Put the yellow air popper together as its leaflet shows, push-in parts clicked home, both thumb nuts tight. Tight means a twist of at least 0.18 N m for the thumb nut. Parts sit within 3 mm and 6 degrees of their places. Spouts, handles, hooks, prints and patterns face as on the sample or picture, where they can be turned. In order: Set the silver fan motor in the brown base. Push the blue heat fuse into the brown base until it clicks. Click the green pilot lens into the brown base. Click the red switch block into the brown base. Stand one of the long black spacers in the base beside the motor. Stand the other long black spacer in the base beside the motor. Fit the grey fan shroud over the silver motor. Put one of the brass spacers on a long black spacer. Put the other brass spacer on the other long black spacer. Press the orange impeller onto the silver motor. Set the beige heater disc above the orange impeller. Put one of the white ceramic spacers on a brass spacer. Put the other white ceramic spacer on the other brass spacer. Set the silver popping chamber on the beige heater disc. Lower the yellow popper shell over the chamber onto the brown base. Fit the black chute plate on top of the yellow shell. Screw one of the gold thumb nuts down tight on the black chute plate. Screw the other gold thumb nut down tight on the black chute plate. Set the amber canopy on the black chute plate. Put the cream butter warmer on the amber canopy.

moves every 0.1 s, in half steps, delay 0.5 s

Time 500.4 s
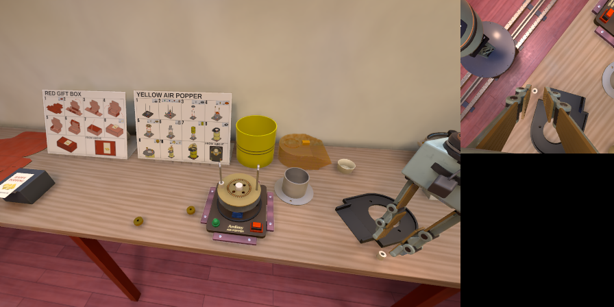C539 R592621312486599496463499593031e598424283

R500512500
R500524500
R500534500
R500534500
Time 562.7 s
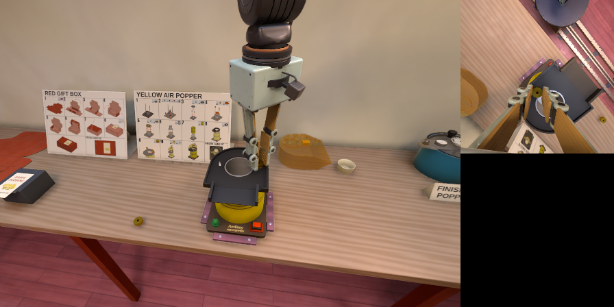C539 R517588353500600500415500447024e549421275

R500500500500446500500
R500500500500426500500
R500500500500420500500
R500500500500418500500
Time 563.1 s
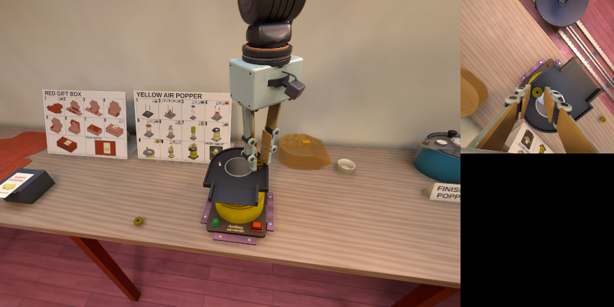C539 R517588353500600500415500447033e549421274

R500500500500418500500
R500502500500420500500
R500500500500420500500
R500500500500418500500
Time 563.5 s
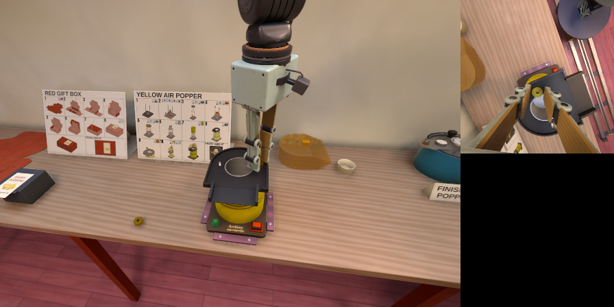C539 R517588353500600500457500410033e549421274

R500500500500418500500
R500500500500418500500
R500500500500420500500
R500500500500420500500
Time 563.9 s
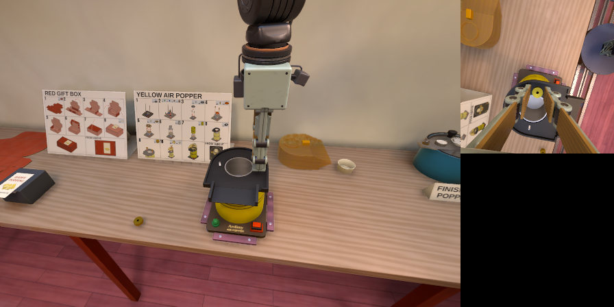C539 R517588353500600500516500401033e549421275

R500500500500420500500
R500500500500420500500
R500500500500420500500
R500500500500418500500
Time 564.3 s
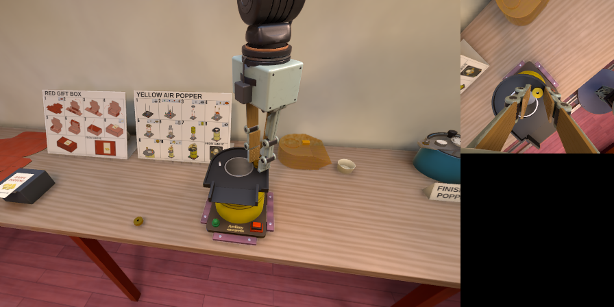C539 R517588353500600500564500423033e549421275

R500500500500418500500
R500500500500420500500
R500500500500420500500
R500500500500418500500
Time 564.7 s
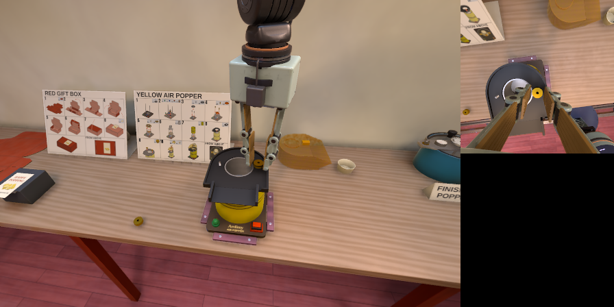C539 R517588353500600500596500473033e549421275

R500500500500418500500
R500500500500420500500
R500500500500420500500
R500500500500420500500
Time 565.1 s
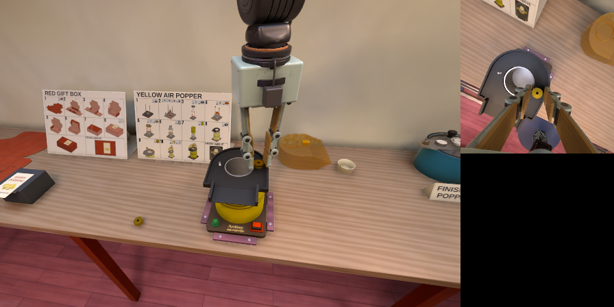C539 R517588353500600500594500534033e549421275

R500500500500418500500
R500500500500418500500
R500500500500420500500
R500500500500420500500
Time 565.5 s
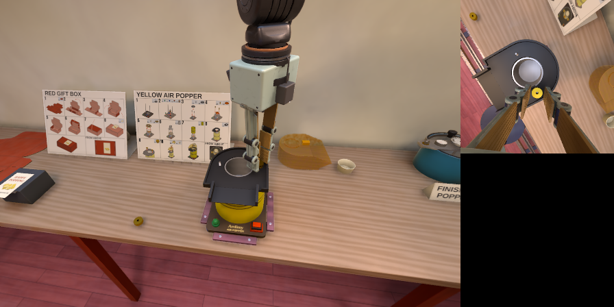C539 R517588353500600500558500581033e549421275

R500500500500420500500
R500500500500420500500
R500500500500420500500
R500500500502418501500
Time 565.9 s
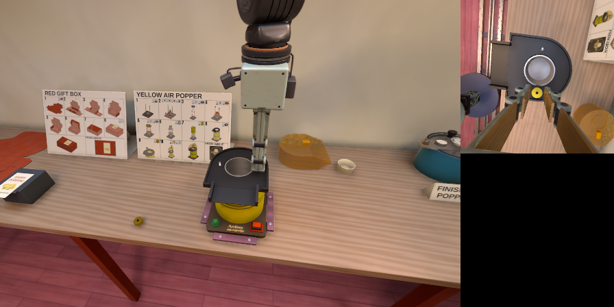C539 R517588353500600500501500600033e549421275

R500500500500418500500
R500500500500420500500
R500500500500420500500
R500500500500418500500
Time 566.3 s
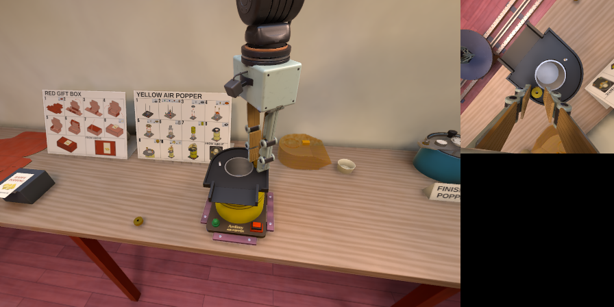C539 R517588353500600500444500583033e549421275

R500500500500418500500
R500500500500420500500
R500500500500442500500
R500500500500474500500
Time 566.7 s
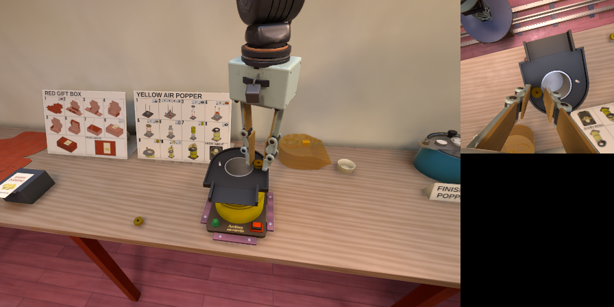C539 R517588353500600500407500536033e549421274

R500500500500494500500
R500500500500500500467
hold
R500502500
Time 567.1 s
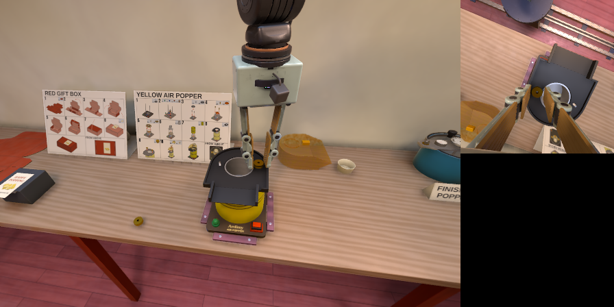C539 R517588353500600500402500482033e549421274

hold
hold
hold
hold
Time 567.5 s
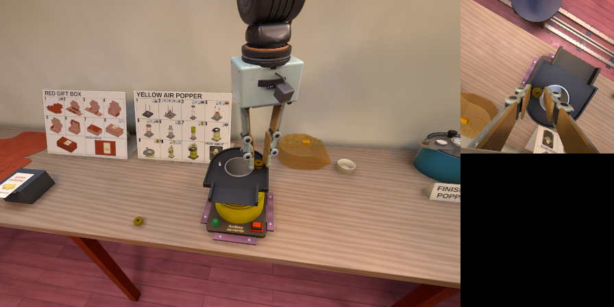C539 R517588353500600500402500479024e549421274

hold
R500500500500534500500
R500500500500568500500
R500500500500580500500
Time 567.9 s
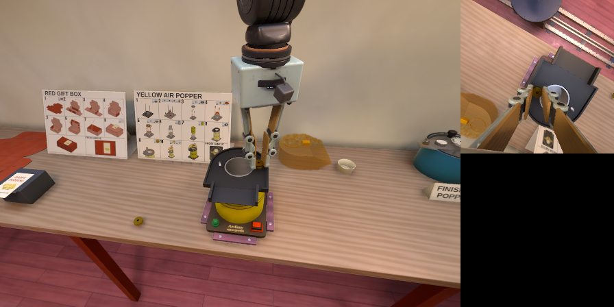C539 R517588353500600500402500479023e549421274

R500500500500580500500
R500500500500582500500
R500500500500582500500
R500500500500580500500
R498500499500580500500
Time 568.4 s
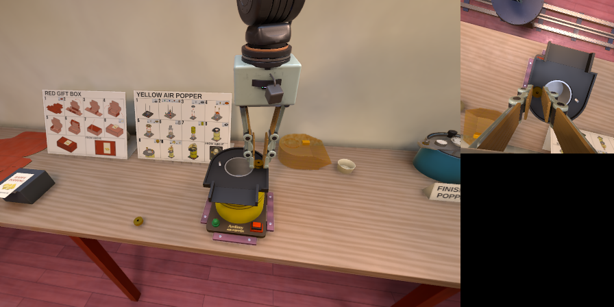C539 R517588353500600500403500526023e549421274

R498500499500582500500
R497500501500582500500
R499500502500580500500
R499500502500580500500
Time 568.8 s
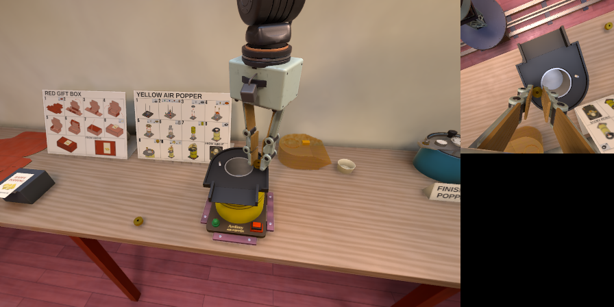C539 R517588353500600500430500571023e549421274

R497500501500582500500
R497500501502582501500
R497500501500580500500
R499500502500580500500
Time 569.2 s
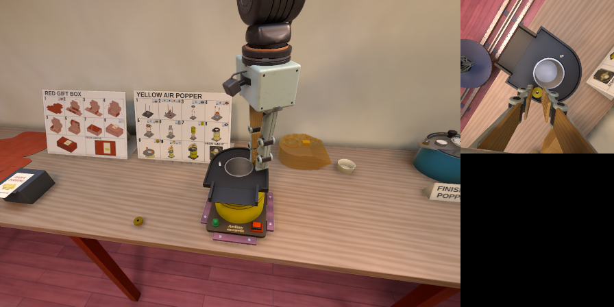C539 R517588353500600500483500599023e549421275

R499500502502580501500
R499500502502582501500
R499500502500582500500
R498500504500580500500
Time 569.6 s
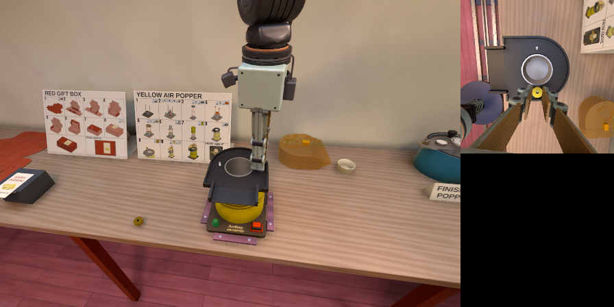C539 R517588353500600500543500590023e549421275

R498500504500580500500
R499500502500582500500
R499500502500582500500
R499500502500580500500
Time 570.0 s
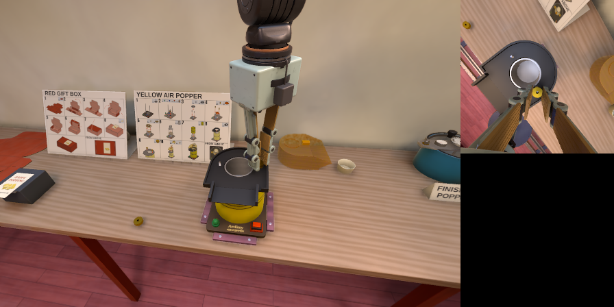C539 R517588353500600500590500543023e549421275

R501500503500580500500
R501500503500580500500
R501500503501582498500
R501500503500582500500
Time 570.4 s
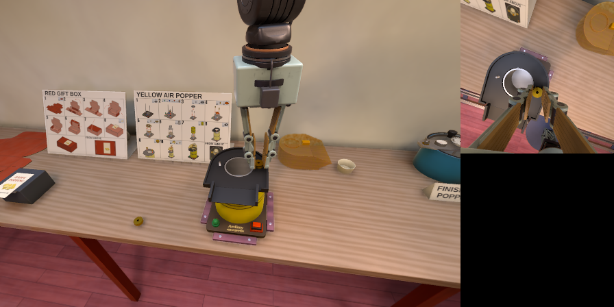C539 R517588353500600500600500491023e549421275

R501500503500582500500
R501500503500580500500
R501500503500580500500
R501500503500580500500
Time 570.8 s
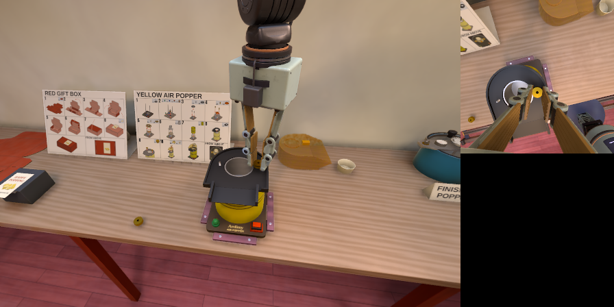C539 R517588353500600500571500430023e549421274

R502500501500582500500
R502500501500582500500
R502500501500580500500
R502500501500580500500
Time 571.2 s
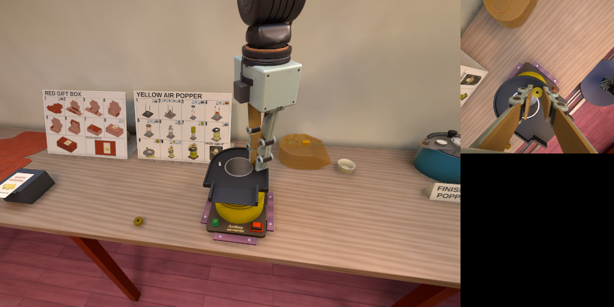C539 R517588353500600500526500404023e549421275

R502500501500580500500
R502500501500582500500
R502500501500576500500
R500500500500548500500
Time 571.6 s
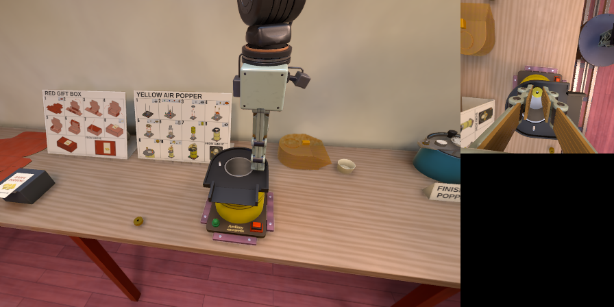C539 R517588353500600500466500406023e549421274

hold
hold
hold
R500500500500500500510
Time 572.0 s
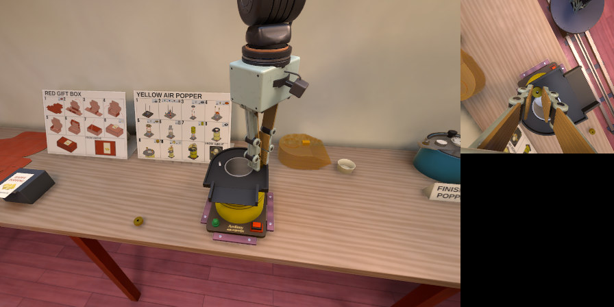C539 R517588353500600500417500445023e549421274

hold
hold
hold
R500500500500482500500
R500500500500448500500
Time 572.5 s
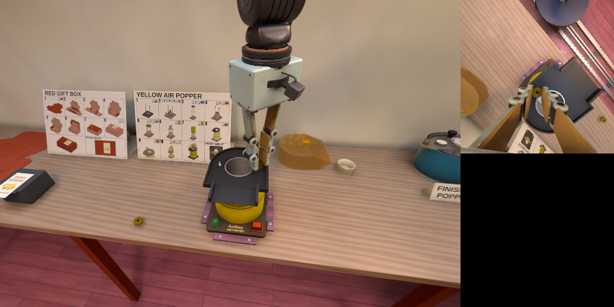C539 R517588353500600500415500447023e549421274

R500500500500426500500
R500500500500420500500
R500500500498418499500
R500500500498418499500
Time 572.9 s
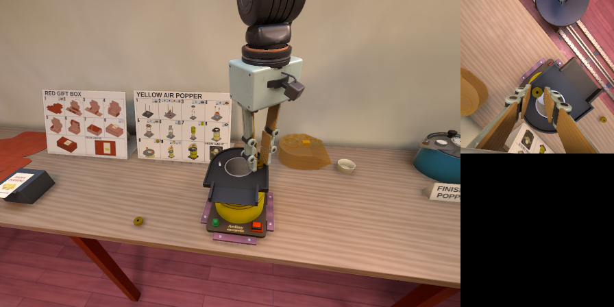C539 R517588353500600500416500446033e549421274

R500500500500420500500
R500498500500420500500
R500498500500418500500
R500500500500418500500
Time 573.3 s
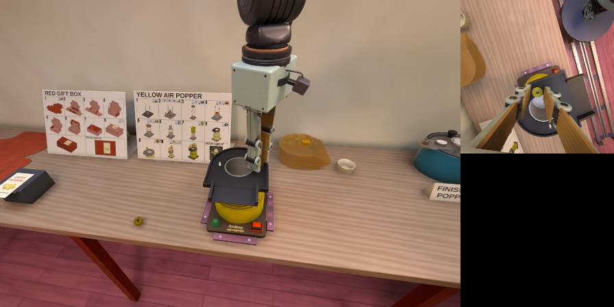C539 R517588353500600500455500411033e549421275

R500500500500420500500
R500500500500420500500
R500502500500418500500
R500500500500420500500
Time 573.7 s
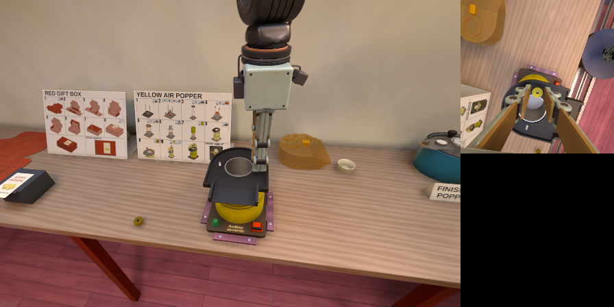C539 R517588353500600500515500401033e549421275

R500500500500420500500
R500500500500420500500
R502500501500420500500
R502500501500418500500
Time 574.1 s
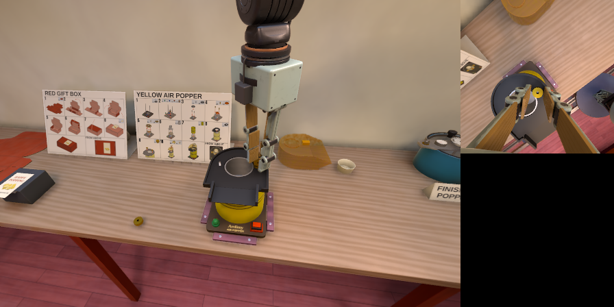C539 R517588353500600500574500433033e548421275

R500500500500418500500
R498500499500420500500
R500500500500420500500
R500500500500420500500
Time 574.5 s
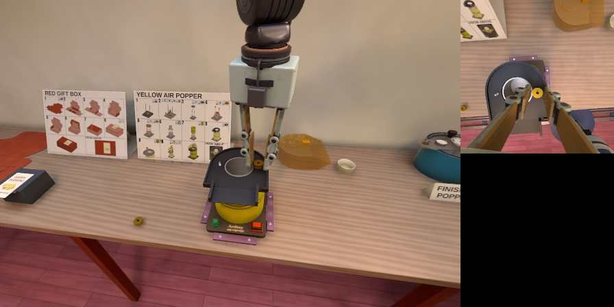C539 R517588353500600500598500479033e549421275

R500500500500418500500
R500500500500418500500
R500500500500420500500
R500500500500420500500
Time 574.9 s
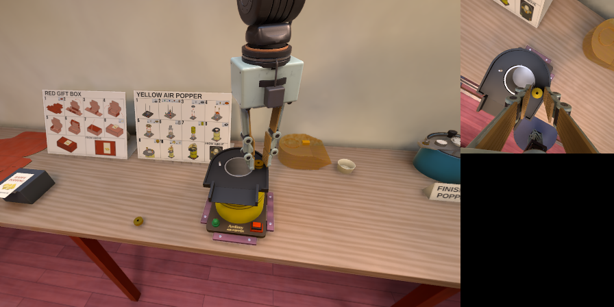C539 R517588353500600500589500546033e549421274

R500500500500418500500
R500500500500418500500
R500500500500420500500
R500500500500420500500
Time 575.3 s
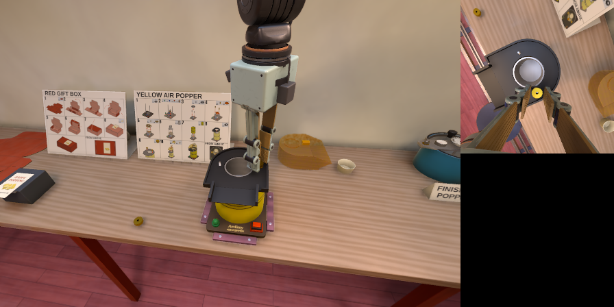C539 R517588353500600500553500585033e549421275

R500500500500420500500
R500500500500418500500
R500500500500418500500
R500500500500420500500
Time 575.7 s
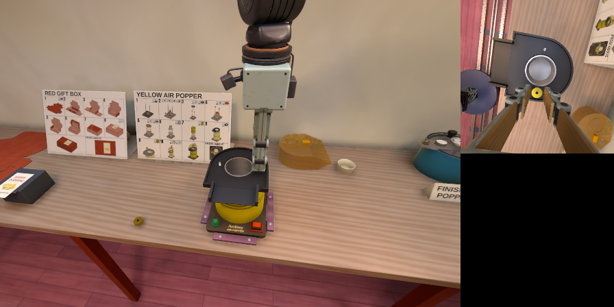C539 R517588353500600500487500599033e549421275

R500500500500420500500
R500500500500420500500
R500500500502420501500
R500500500500418500500
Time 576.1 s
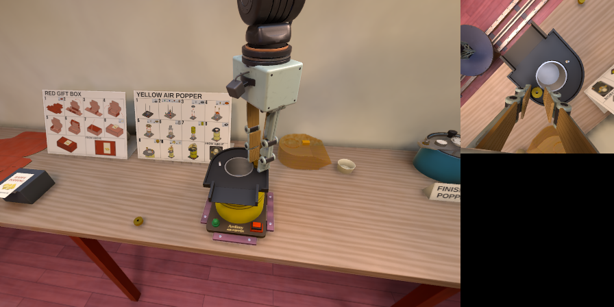C539 R517588353500600500433500574033e549421275

R500500500500418500500
R500502500500438500500
R501500498500470500500
hold
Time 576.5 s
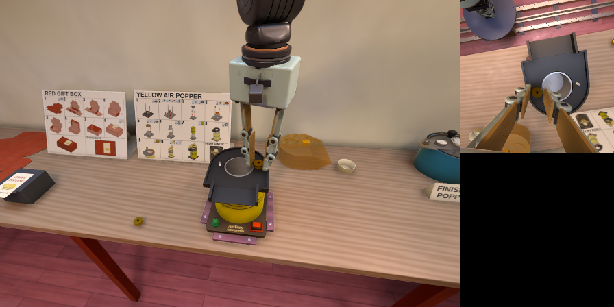C539 R517588353500600500405500530033e549421275

hold
R500500500500502500467
hold
R500502500
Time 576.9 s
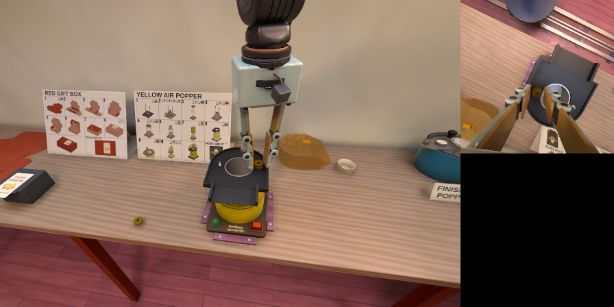C539 R517588353500600500402500480033e549421275

hold
hold
hold
hold
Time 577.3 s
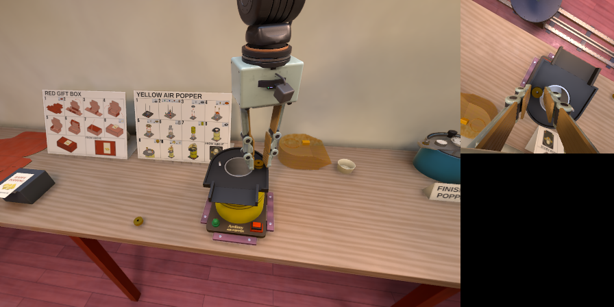C539 R517588353500600500402500479029e549421275

hold
R500502500500534500500
R500502500500568500500
R500502500500582500500
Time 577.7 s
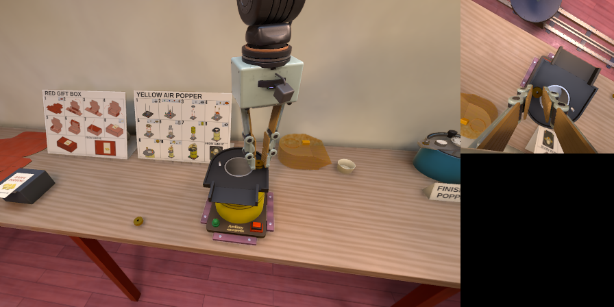C539 R517588353500600500402500479024e549421275

R500502500500582500500
R500502500500582500500
R500502500500582500500
R500502500500584500500
R499502502500584500500
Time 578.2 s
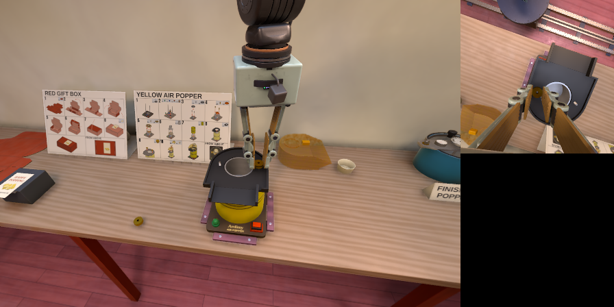C539 R517588353500600500401500511024e549421275

R499502502500582500500
R499502502500582500500
R499500502500576500500
R499500502500556500500
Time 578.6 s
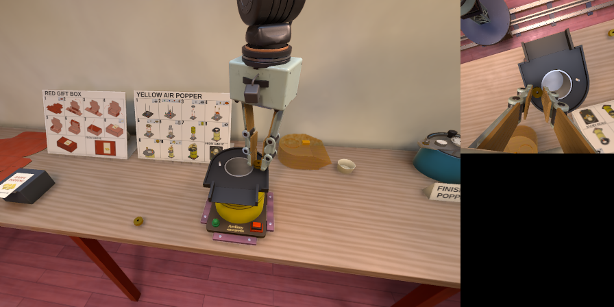C539 R517588353500600500425500566024e549421275

R499500502500538500500
R499500502500530500500
R499500502500528500500
R499500502500528500500
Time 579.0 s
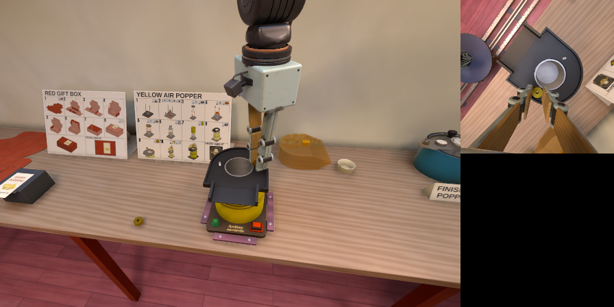C539 R517588353500600500476500597024e549421275

R499500502500528500500
R499500502500526500500
R499500502500532500500
R499500502500552500500
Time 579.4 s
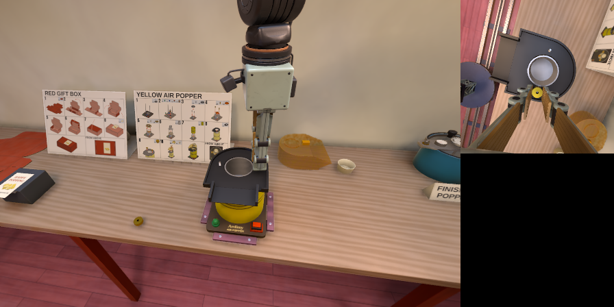C539 R517588353500600500507500600024e549421275

R499500502500572500500
R499500502500582500500
R499500502500584500500
R499500502500582500500
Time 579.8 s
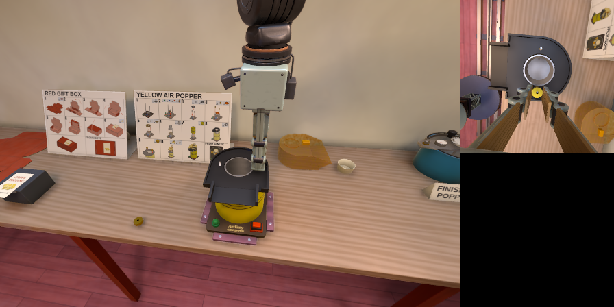C539 R517588353500600500524500597024e549421275

R499500502500566500500
R499500502500544500500
R499500502500532500500
R499500502500528500500
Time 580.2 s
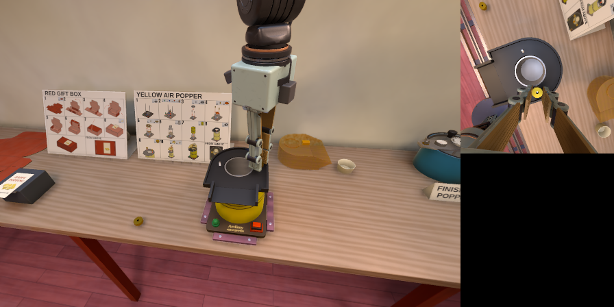C539 R517588353500600500570500571024e549421275

R499500502500528500500
R499500502500528500500
R499500502500528500500
R499500502500528500500
